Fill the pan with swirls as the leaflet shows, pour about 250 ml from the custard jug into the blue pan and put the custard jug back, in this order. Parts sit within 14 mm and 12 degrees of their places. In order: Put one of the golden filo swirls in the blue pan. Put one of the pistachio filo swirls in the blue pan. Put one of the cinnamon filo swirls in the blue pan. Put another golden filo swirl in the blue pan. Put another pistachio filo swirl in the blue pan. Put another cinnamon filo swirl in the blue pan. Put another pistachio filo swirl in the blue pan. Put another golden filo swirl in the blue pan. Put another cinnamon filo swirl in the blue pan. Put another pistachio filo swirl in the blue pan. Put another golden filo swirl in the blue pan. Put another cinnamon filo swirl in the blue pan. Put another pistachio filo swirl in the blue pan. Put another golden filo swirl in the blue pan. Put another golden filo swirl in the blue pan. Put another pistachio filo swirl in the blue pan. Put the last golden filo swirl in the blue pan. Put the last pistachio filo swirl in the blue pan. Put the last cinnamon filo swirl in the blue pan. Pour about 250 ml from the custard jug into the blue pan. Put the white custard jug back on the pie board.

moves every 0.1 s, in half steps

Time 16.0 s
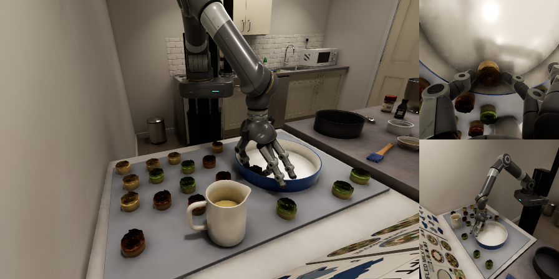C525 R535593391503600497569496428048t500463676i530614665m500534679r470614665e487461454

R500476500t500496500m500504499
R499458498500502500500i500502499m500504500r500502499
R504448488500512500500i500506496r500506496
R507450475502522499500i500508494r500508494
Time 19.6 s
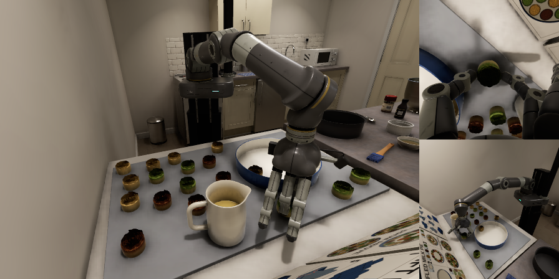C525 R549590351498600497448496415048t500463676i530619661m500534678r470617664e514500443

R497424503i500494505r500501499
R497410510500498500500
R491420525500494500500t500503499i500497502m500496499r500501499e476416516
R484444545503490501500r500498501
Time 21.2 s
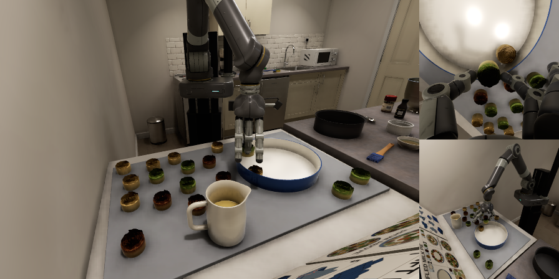C525 R530578404500600496487496401046t500464675i530613666m500533678r470614666e492442471

R499516503
hold
hold
R500502500
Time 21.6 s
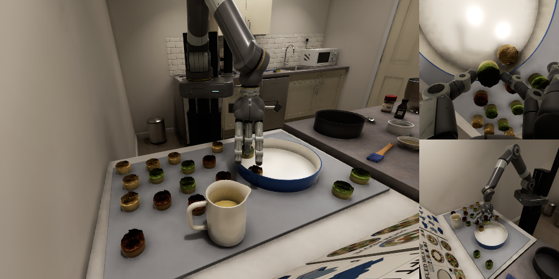C525 R530579405499600496487496401046t500464675i530613666m500533678r470614666e493443470

R500516500
R500532500
R500540500e497522477
R500542500e497522477
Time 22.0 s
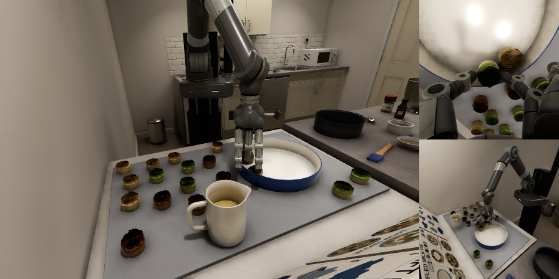C525 R530586404499600496487496401046t500464675i530613666m500533678r470614666e493447466

R498534501e503518481
R500524500e504512488
R500512500e502506495
Re502502499
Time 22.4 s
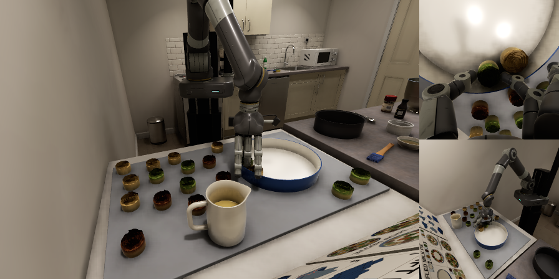C525 R530591404499600496487496401046t500464675i530613666m500533678r470614666e493450463

hold
R500500500
Rm500498500
R500502500t500501500m500499500
Rt500499500m500501500
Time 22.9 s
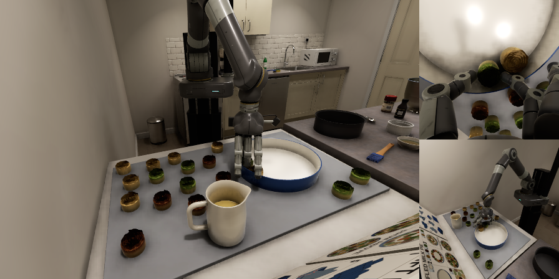C525 R530591404499600496487496401046t500464675i530613666m500533678r470614666e494450463

R500498500t500497500m500502500
R500492500t500496500m500504500
R498476501t500496500
R495460498500504500500i500504497m500504500r500504497
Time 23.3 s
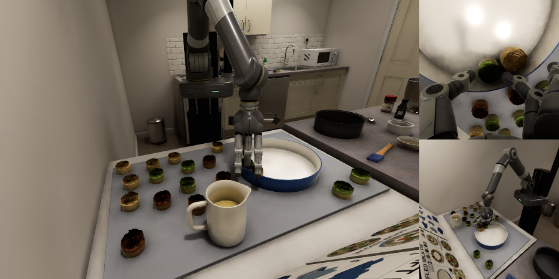C525 R530589404499600496487496401053t500461675i530613666m500536678r470614666e493448465

R481452484502514499500i500507495r500507494
R464456469502524499500i500509494r500508493
R451474460500532500500i500507495r500507494
R448494457500536500500i500504497
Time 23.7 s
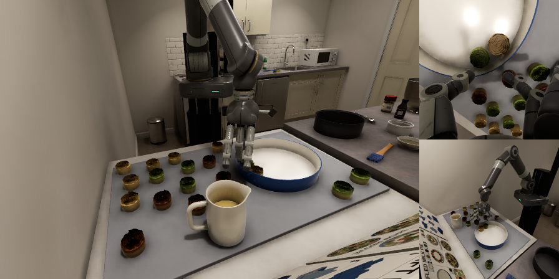C525 R523580399499600496471496404056t500459675i530623659m500539678r470621659e490446467

R449500456500536500500r500503498
R449504456500534500500i500501499
R451516460500532500500i500502498
R455534464500530500500
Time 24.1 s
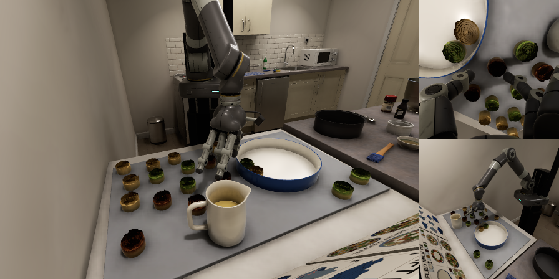C525 R512582389498600497446497416056t500459675i530623659m500539678r470625657e488450463

R475544476500518500500
R490544491498506501500
R500526500
R501508502
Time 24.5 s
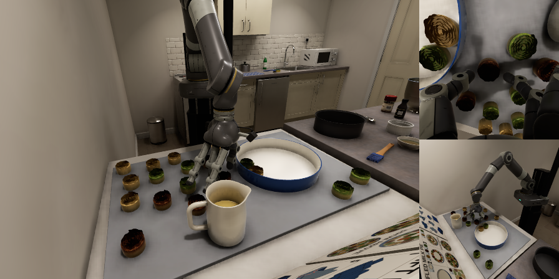C525 R508590386498600498439497421056t500459675i530623659m500539678r470625657e488455458

hold
hold
R500514500t500504500i500502498m500496500
R500526500m500495500
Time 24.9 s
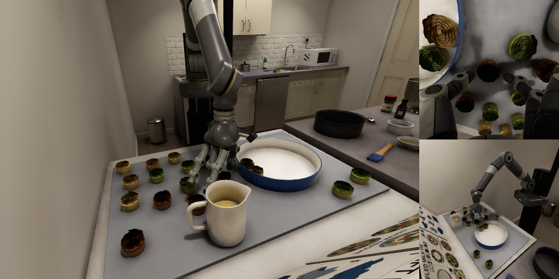C525 R508590386498600497439496421056t500459675i530623659m500539678r470625657e488456458

R499520498t500504500
Rt500504500m500495500
R501498502t500501500i500502498m500497500
R501492502t500501500i500499500m500497499r500497503
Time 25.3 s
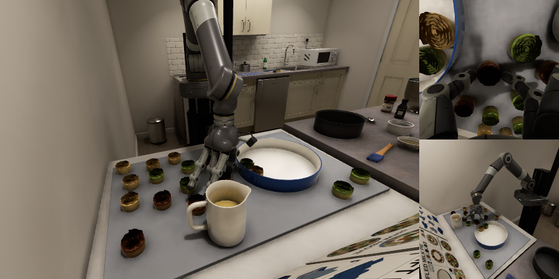C525 R508594386498600497439496421049t500462676i530622660m500535678r470625657e488457457

R500476500t500502500i500498501m500496499r500496504
R501456502i500499501r500495504
R507434512t500503500i500501499
R518422527
